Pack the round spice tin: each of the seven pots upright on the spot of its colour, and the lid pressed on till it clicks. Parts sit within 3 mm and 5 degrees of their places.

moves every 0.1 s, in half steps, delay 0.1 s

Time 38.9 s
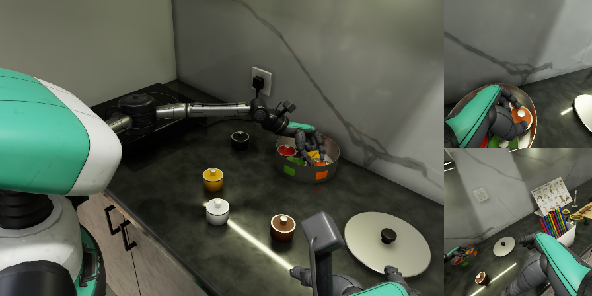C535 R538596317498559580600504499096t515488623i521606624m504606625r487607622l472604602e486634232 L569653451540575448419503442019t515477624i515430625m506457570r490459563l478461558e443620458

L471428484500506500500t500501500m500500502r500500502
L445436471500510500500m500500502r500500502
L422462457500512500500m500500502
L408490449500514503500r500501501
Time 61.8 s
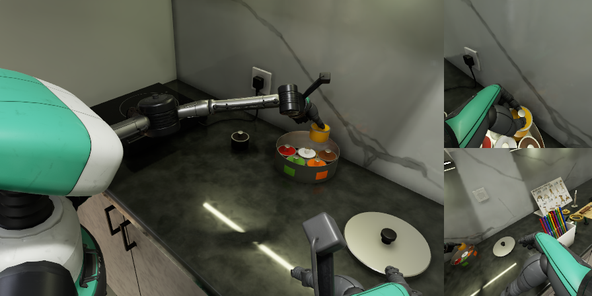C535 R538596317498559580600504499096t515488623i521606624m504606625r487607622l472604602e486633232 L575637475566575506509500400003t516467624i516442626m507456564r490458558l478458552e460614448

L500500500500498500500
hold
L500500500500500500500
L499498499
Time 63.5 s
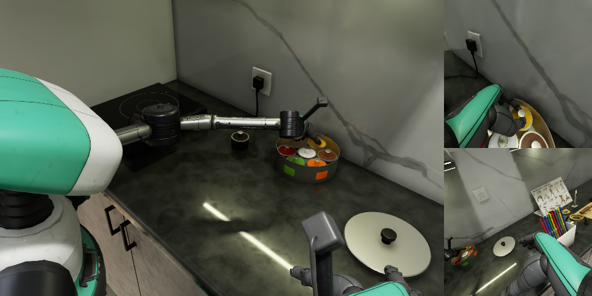C535 R538596317498559580600504499096t515488623i521606624m504606625r487607622l472604602e486634232 L574654475566574513517502402003t516467624i516442626m507456564r490458558l478458552e461621446

L500500500
hold
hold
L500498500t501496499i501504499
Lt499500500i500501500
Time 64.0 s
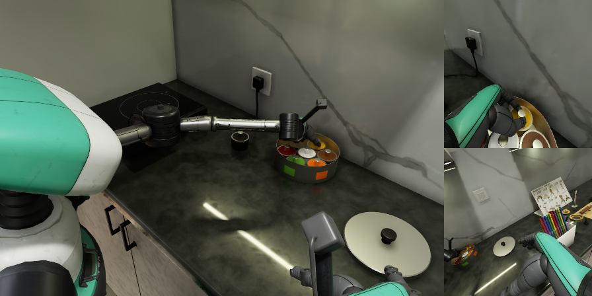C535 R538596317498559580600504499096t515488623i521606624m504606625r487607622l472604602e486634232 L574654475566574513517502401003t516467624i516442626m507456564r490458558l478458552e461621446

L500496500t500501500i500499500
Lt500502500i500498500
Lt501502500i500498500
Lt500503500i499497500
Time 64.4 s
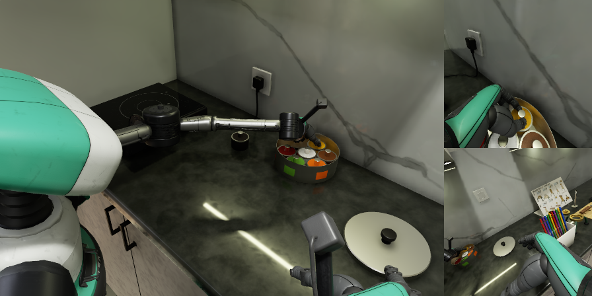C535 R538596317498559580600504499096t515488623i521606624m504606625r487607622l472604602e486634232 L574654475566574513517502401007t516469625i516439626m507456564r490458558l478458552e461621446

Lt500507500i499492499m500501503r500501503l500500502
Lt499505500i499493499m500502504r500501504l500500503
Lt500502500m500501507r500500504l501502505
Lt500499500i500499500r500499503l500501503
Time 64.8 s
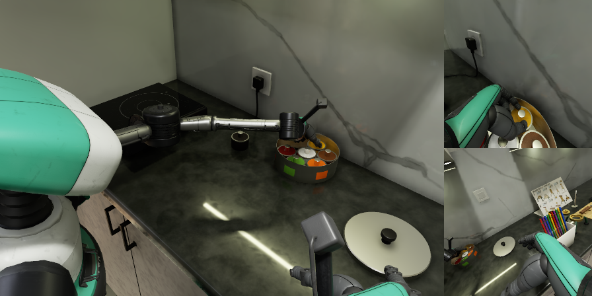C535 R538596317498559580600504499096t515488623i521606624m504606625r487607622l472604602e486634232 L574654475566574513517502401015t515475625i515432625m507457569r490458562l478459556e461621446

Lm500499504r500500502
L499488499t500504500i500496500m500500502r500500502l500500502
L499466499t500505500i500495500m500500502l501500501
L482448505500508503500t500505500r500501501
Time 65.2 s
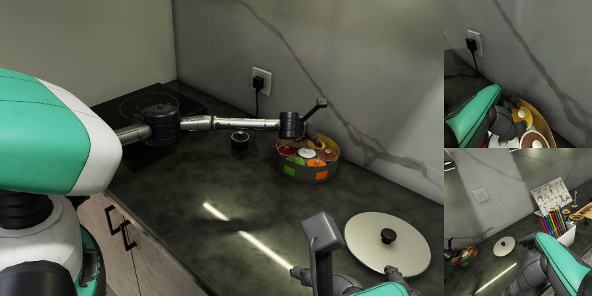C535 R538596317498559580600504499096t515488623i521606624m504606625r487607622l472604602e486634232 L574651475566574513517502401019t515477625i515429626m507457573r490458564l478460558e461620446

L450442516500522506500r500501501l501501501
L417454527500532508500l500501501
L395470530500538508500r500501501e372484577
L386488530502540510500
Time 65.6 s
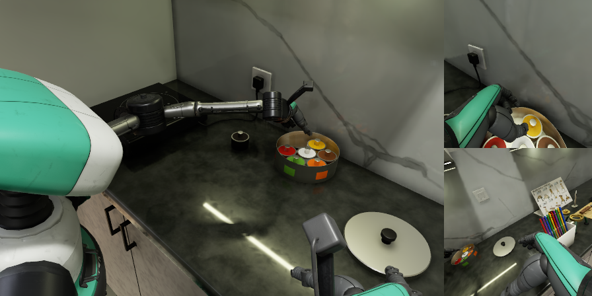C535 R538596317498559580600504499096t515488623i521606624m504606625r487607622l472604602e486634232 L563642478565576503502503400022t515479625i515427626m507457574r490459565l478461559e450618455

L385494529502540510500
L385500529500540511500
L386502530499540510500
L386510530499540510500
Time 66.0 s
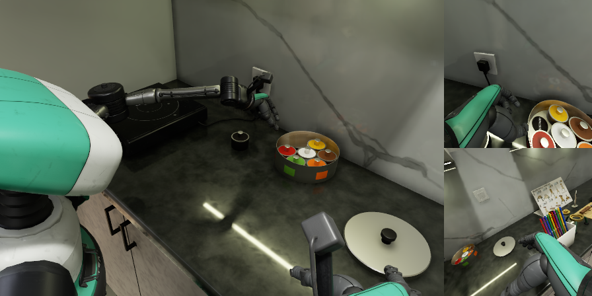C535 R538596317498559580600504499096t515488623i521606624m504606625r487607622l472604602e486634232 L537642485557581485471503404023t515480625i515427626m507457574r490460566l478461559e417614466

L386516530500540508500
L396524529500538508500
L412524524500532508500
L440520517500522506500
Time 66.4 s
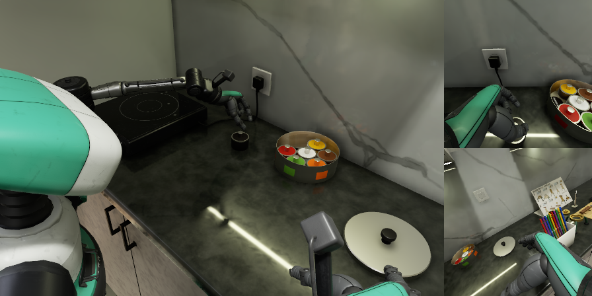C535 R538595317498559580600504499096t515488623i521606624m504606625r487607622l472604602e486634232 L517646490547584473448501414023t515480625i515427626m507457574r490460566l478461559e396610465

L468512508500512503500
hold
L497500500
L499500501
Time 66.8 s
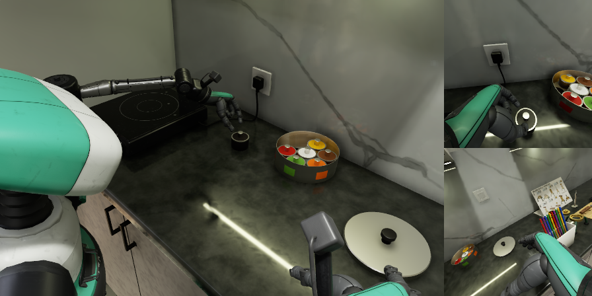C535 R538596317498559580600504499096t515488623i521606624m504606625r487607622l472604602e486634232 L512648491544585470444500417023t515480625i515427626m507457574r490460566l478461559e393609464

hold
hold
hold
L510520495t500494500i500506500
L520538491
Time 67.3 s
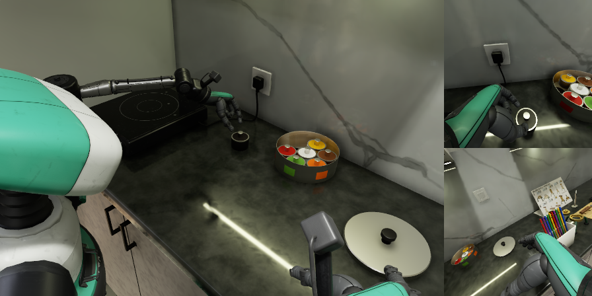C535 R538596317499559580600504499096t515488623i521606624m504606625r487607622l472604602e486633232 L513649491544585470444500417021t515478625i515428626m507457574r490460566l478461559e393609464

L520542491t500494500i500506500
L514530494t500495500i500506500
L506514497t500495500i500506500
Lt499495500i500506500
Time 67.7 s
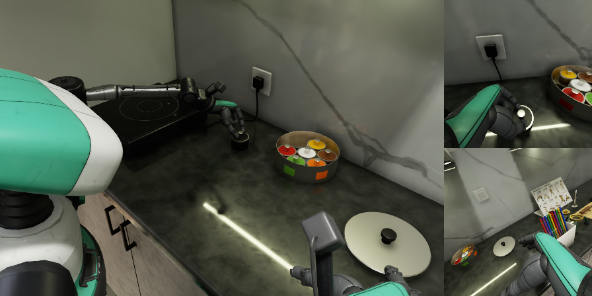C535 R538596317498559580600504499096t515488623i521606624m504606625r487607622l472604602e486634232 L516655489544585470444500417010t516472625i515435626m507457574r490460566l478461559e396610465

Lt499495500i500507500
Lt499495500i501507500
Lt499494499i500501499
Lt500496499i501506499
